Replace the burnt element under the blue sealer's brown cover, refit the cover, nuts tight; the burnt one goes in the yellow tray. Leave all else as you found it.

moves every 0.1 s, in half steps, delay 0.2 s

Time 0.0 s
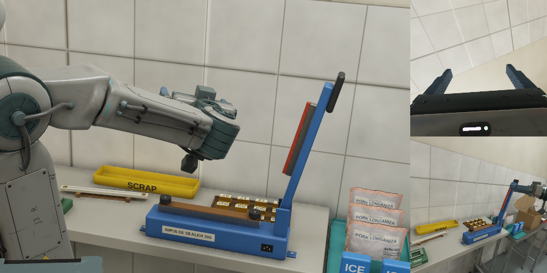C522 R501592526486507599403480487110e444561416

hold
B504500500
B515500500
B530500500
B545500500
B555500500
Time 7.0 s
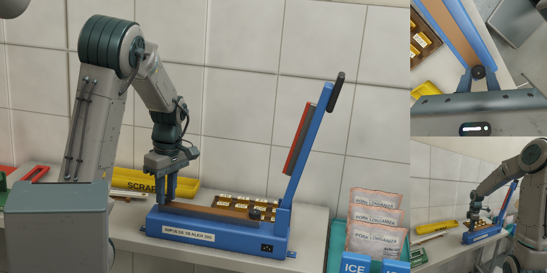C522 R487672569500600500452500412026e465562500

R498502498498376500500
R498502498498376500500e515500496
R498502498498376500500
R498502498498376500500
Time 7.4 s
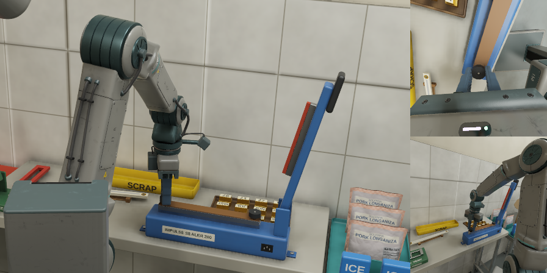C522 R487672569500600500534500406026e466562500

R498502498498374500500
R500502498498374500500
R500502498498376498500e517502495
R500502498500376498500
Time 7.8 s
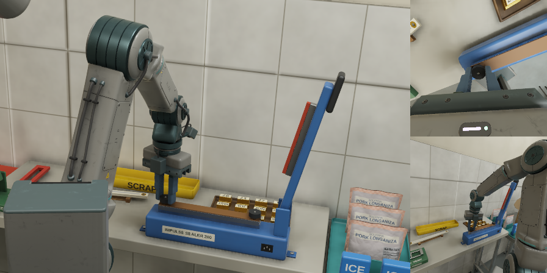C522 R487672569500600500593501464026e469563499

R500502498498376500500
R500502498498376500500
R500502498500376500500e523506492
R500502498500376500500
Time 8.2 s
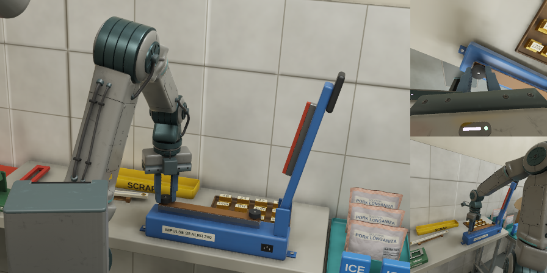C522 R487672569500600500589500546026e472563498

R500502498498376500500
R500502498498376498500e537510490
R500502498500376500500
R500502498498376500500
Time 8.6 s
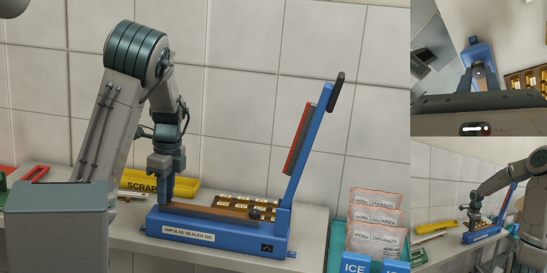C522 R487672569500600500524500597026e478564496

R500502498498380500500
R500502500498400500500
R500502500498426500510e545518493
R500502500498458500500
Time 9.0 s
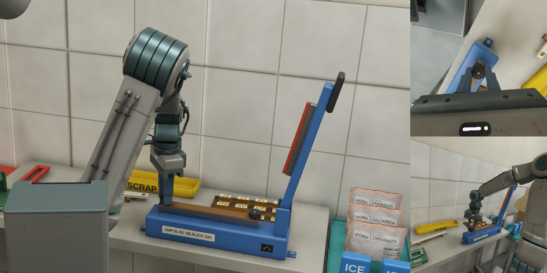C522 R487672569500600500448500585026e486567493

hold
R500500500
R500500500500508500500
R500500500500546500500
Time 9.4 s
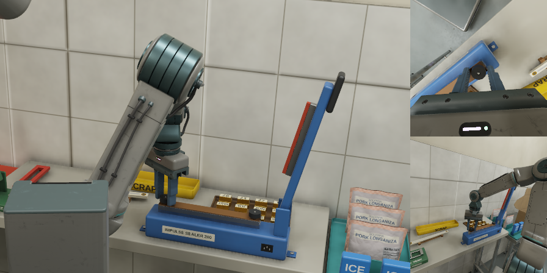C522 R487672569500600500433500574036e490569493

R500500500502588500500
R498500500502612498500
R500500500500616498500
R500498500500618500500
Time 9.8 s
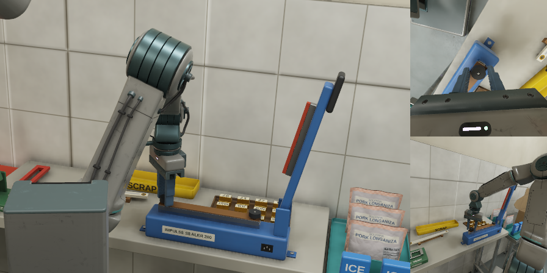C522 R487672569500600500477500597036e483566495

R500498500500618500500
R500498498500618500500e473492508
R500500500500618500500
R502500500502618500500
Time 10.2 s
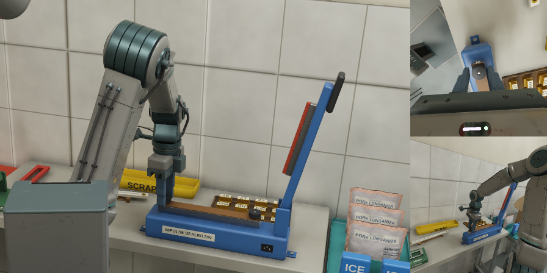C522 R487672569500600500555500584036e475564497

R500500500500618498500
R500500500500618500500
R500500500500618500500
R500500500500618500500
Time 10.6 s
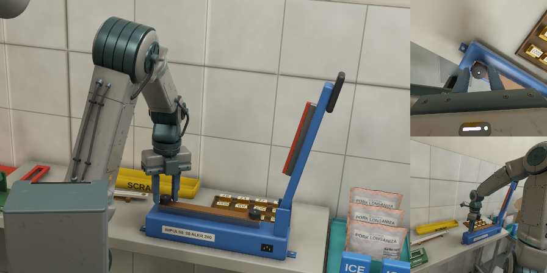C522 R487672569500600500599500517036e470563499

R500500500500616500500e492498503
R500500500500616500500
R502500500500618498500
R498500500500618498500
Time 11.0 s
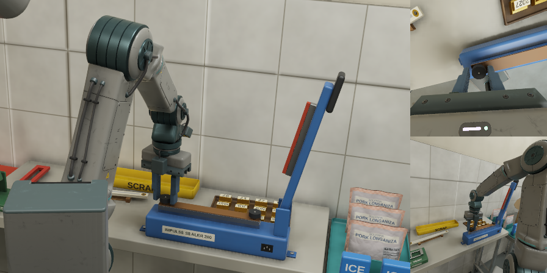C522 R487672569500600500580500440036e468562499

R500500500502618500500
R500500500502618500500
R500500500500618500500
R500500500500618500500
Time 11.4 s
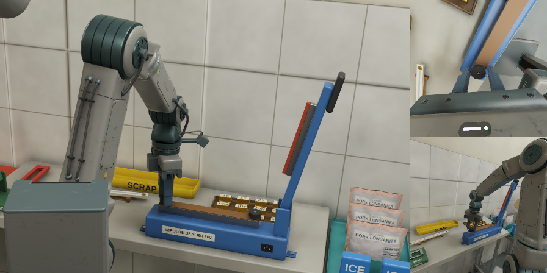C522 R487672569500600500511500401036e465562500

R500500500500614500500e498500498
R500498500500596500500
R500500500500572500464
R500500500500540500500
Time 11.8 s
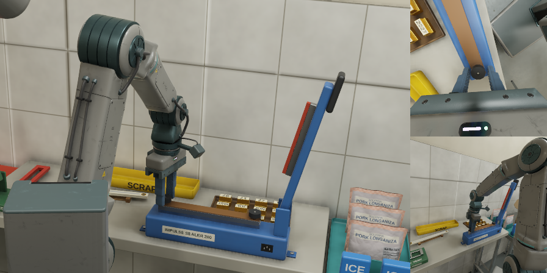C522 R487672569500600500439500421036e465562501

hold
hold
hold
hold
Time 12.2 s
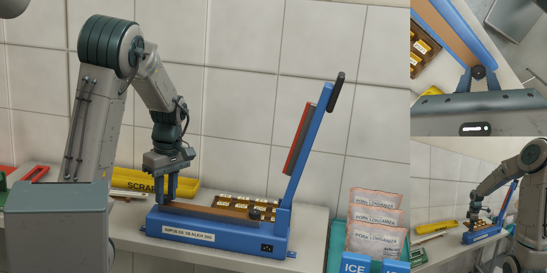C522 R487672569500600500426500433027e464562501

R500500498500454500500
R500500498500410500500
R500500498500384500500
R500500498500382500500
R500500498500380500500e512500496
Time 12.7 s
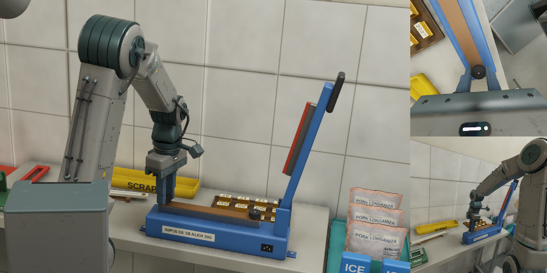C522 R487672569500600500466500406027e465562500

R500500498500380500500
R500500498500380500500
R500500498500380500500
R500500498498380500500
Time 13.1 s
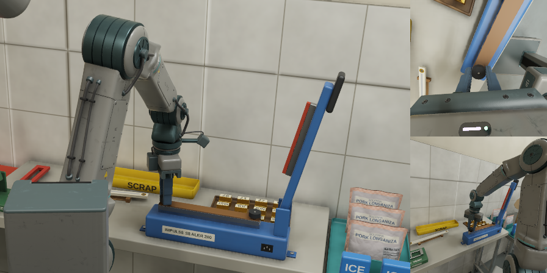C522 R487672569500600500545500411027e467562500

R500500498498380500500e515502496
R500500498498380500500
R500500498498382500500
R500500498498382500500
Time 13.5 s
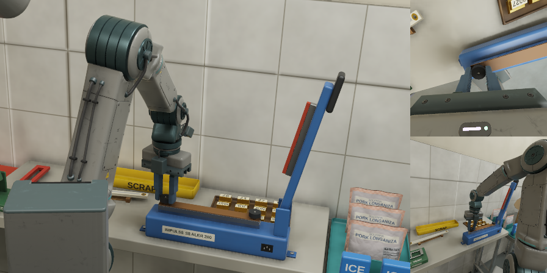C522 R487672569500600500596500473027e469562499

R500500498498382500500e519504495
R500500498498380500500
R500502498498380500500
R500502498498382500500
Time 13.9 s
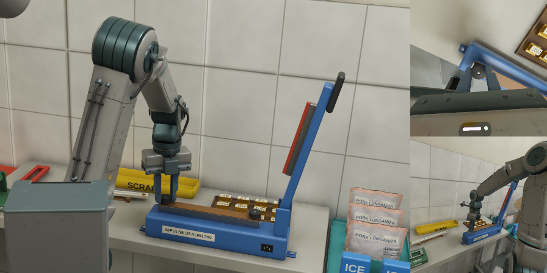C522 R487672569500600500586500552027e472563498

R500502498498382500500e533508491
R500502498498382500500
R500502498498382500500
R500502498498382500500
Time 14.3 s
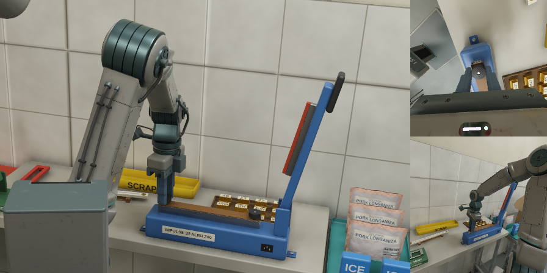C522 R487672569500600501521499598027e477564496

R500502498498386500500e555518489
R500502498498404500500
R500502500498428500510
R500502500498460500509
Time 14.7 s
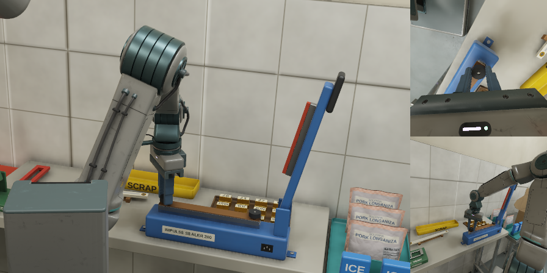C522 R487672569500600501447499585027e486567493

R500500500498492500500
R500500500500544500500
R498500500500588500500
R498500500500612500500
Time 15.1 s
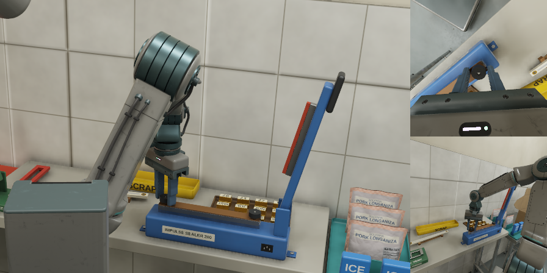C522 R487672569500600500441500581036e487567494

R500498500500618500500
R502498500500618498500
R500498500500618498500
R500500500500618500500
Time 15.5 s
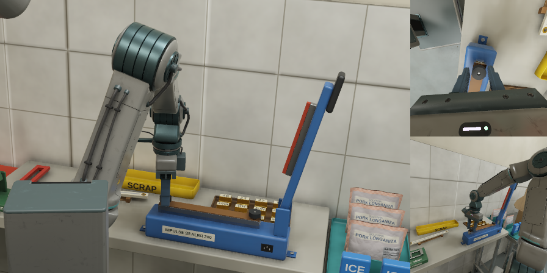C522 R487672569500600500517500599036e477564496

R500500500502618500500
R500500500500618500500e485498504
R500500500500618500500
R502500500500618500500
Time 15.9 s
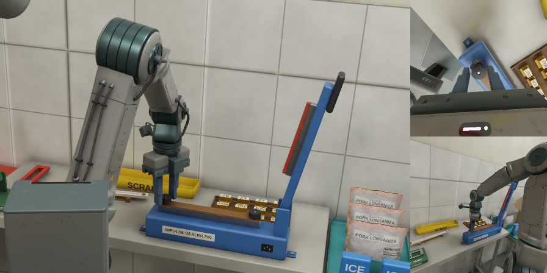C522 R487672569500600500584500555036e472563498

R500498500500618500500
R498498500500618500500
R500500500500618500500
R500500500500616498500
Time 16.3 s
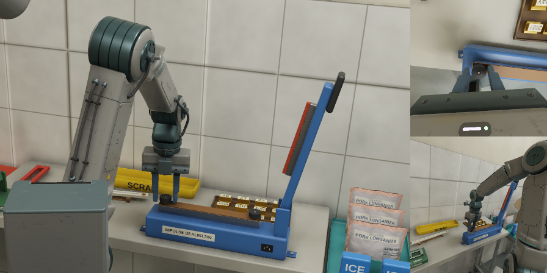C522 R487672569500600500597500476036e468563499

R500500500500618498500
R500500500500618500500
R500500500502618500500e498498500
R500500500502618500500
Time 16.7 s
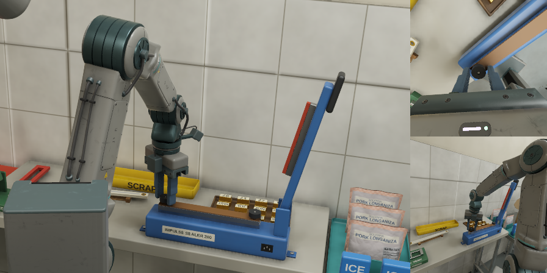C522 R487672569500600500549500413036e466562500

R502500500500618500500
R500500500500618500500
R500500500500614500500
R500500500500596500500
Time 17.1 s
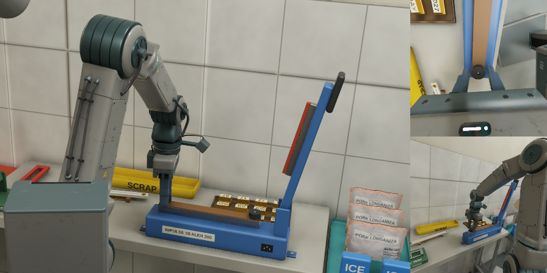C522 R487672569500600500470500405036e465562500

R500500500500572500464
R500500500500540500500
hold
hold
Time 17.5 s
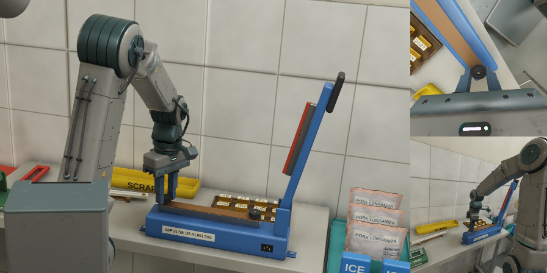C522 R487672569500600500426499432028e464562501

hold
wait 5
R500500498500454500500
R500498498500410500500
R500500498500384500500
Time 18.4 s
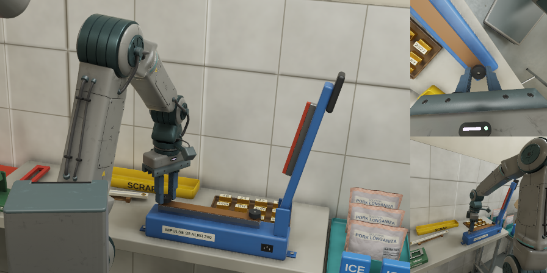C522 R487672569500600500427499432028e464562501

R500500498500382500500e509500493
R500500498500380500500
R500500498500380500500
R500500498500380500500
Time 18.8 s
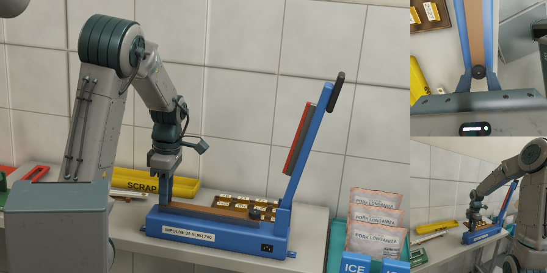C522 R487672569500600500496500400028e466562500

R500500498500382500500
R500500498500382500500e513502494
R500500498498382500500
R500500498498380500500
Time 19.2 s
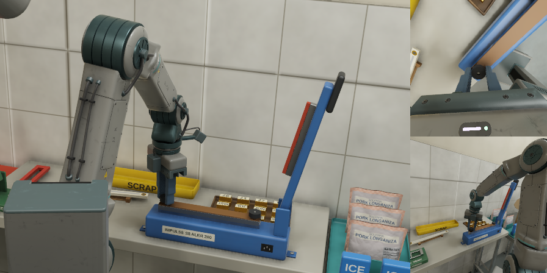C522 R487672569500600500570500429028e467562499

R500500498498380500500
R500500498498380500500
R500500498498382500500
R500500498498382500500e521502493
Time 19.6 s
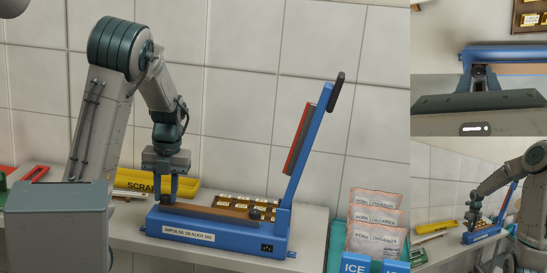C522 R487672569500600501600500503028e469563498

R500500498498382500500
R500500498498382500500
R500500498498382500500
R500500498498382500500e533508491
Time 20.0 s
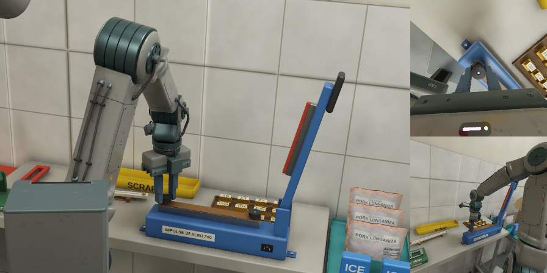C522 R487672569500600501566500575028e473563497

R500500498498382500500
R500500498498382500500
R500500498498386500500
R500500498498404500500e545514491
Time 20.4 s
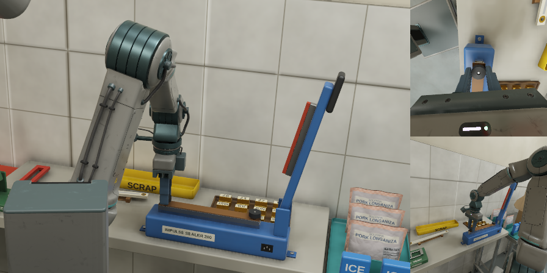C522 R487671569500600501490499600028e479565495

R500500498498428498510
R500500498498460498508
hold
hold
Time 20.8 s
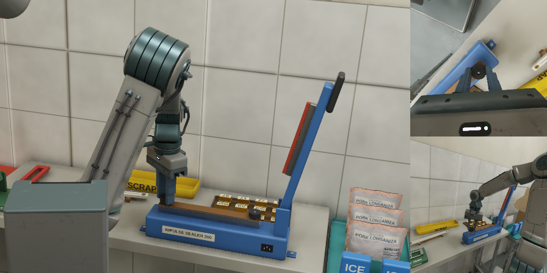C522 R487671569500600500435500576038e486567493

R500500500500508500500
R500500500500546500500
R500500500500588500500
R500500500500612500500
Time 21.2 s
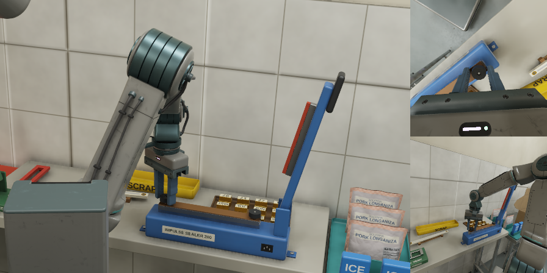C522 R487671569500600500436500577036e485566494

R500500500502618500500
R500498500502618500500
R500498500500618500500
R500500500500618500500
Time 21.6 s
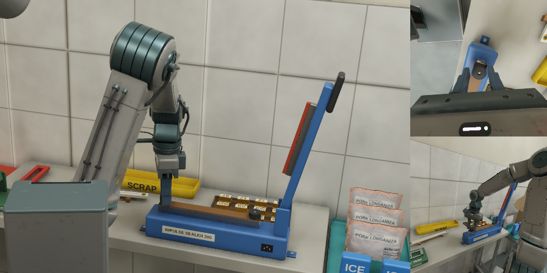C522 R487672569500600500507500600036e475564496

R500500500500618500500e485498506
R500500500500618500500
R500500500500618500500
R500500500500618500500
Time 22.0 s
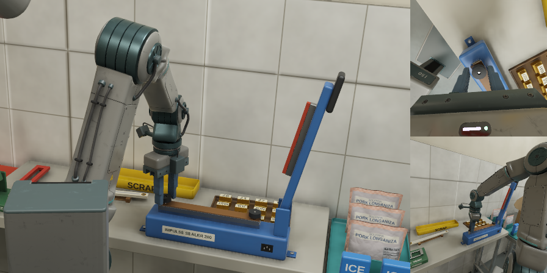C522 R487671569500600500578500563036e471563498

R500500500500616498500
R500500500500618500500
R500500500500618500500
R500498500500618500500
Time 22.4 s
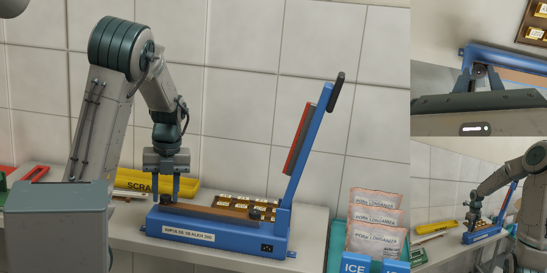C522 R487672569500600500599500487036e468562499

R500498500500618498500
R500500500502618498500
R500500500502618500500e498500500
R500500500502618500500
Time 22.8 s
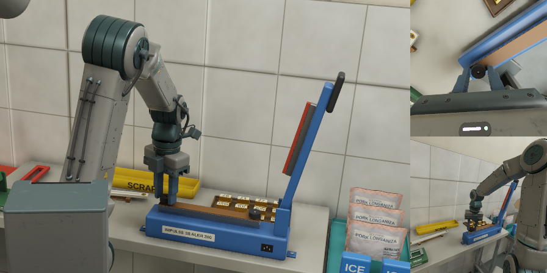C522 R487671569500600500558500418036e465562500

R500500500500618500500
R498500500500618500500
R500500500500614500500
R502500500500596500500
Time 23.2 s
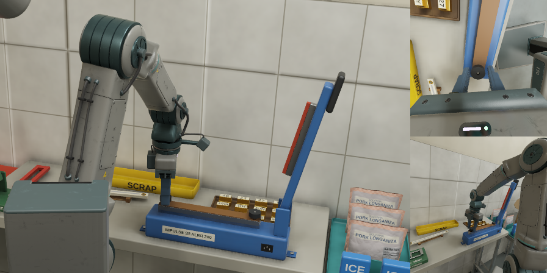C522 R487672569500600500480500402036e465562500

R500500500500572500464
R498500500502540500500
R500500500
hold
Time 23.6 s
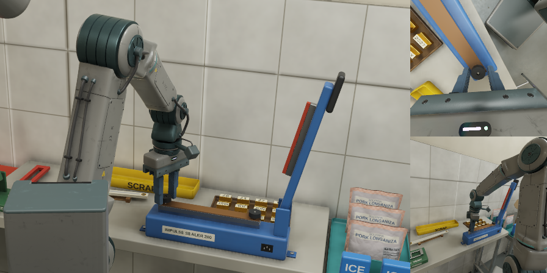C522 R487672569500600500427500431028e464562501

hold
hold
R498500498500454500500
R498500498500408500500
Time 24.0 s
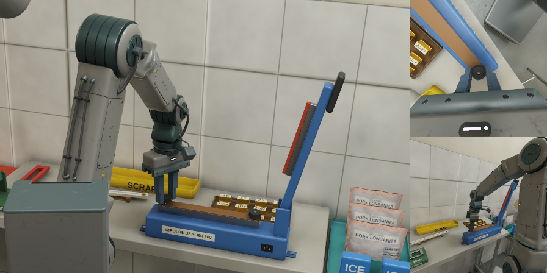C522 R487672569500600500426500433027e464562500

R498500498498382500500
R498500498498380500500e512502496
R498500498498380500500
R498500498498380500500
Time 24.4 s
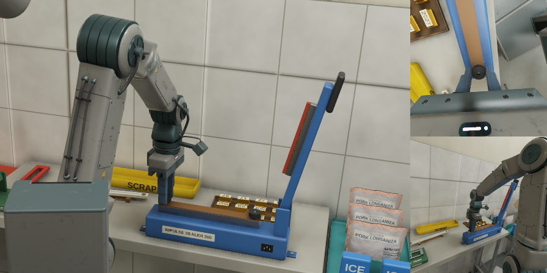C522 R487671569500600500485500401027e465562500

R498500498498380500500
R498500498498378500500
R498500498498378500500
R498500498498380500500e515502496
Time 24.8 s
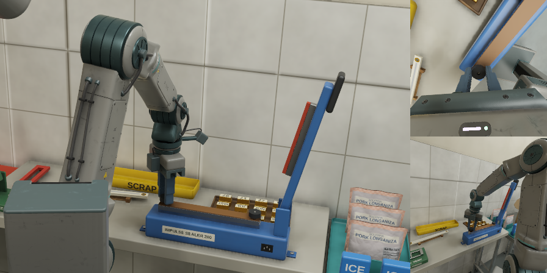C522 R487671569500600501562500422027e466562499

R499500496498380500500
R499500496498380500500
R499500496498380498500
R499500496498380498500e517502495
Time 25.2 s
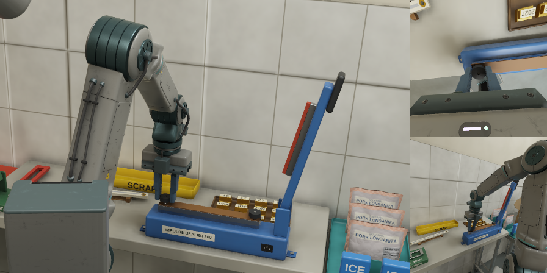C522 R487671569500600501600501492027e468562498

R500500498498378498500
R500500498498378498500
R500500498498380498500
R500498498500380500500
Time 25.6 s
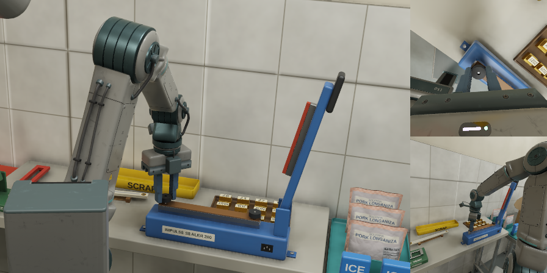C522 R487671569500600500574500568027e472563498

R500496498500382500500e526504488
R500496498500382500500
R500494498498382500500
R500494498498384500500
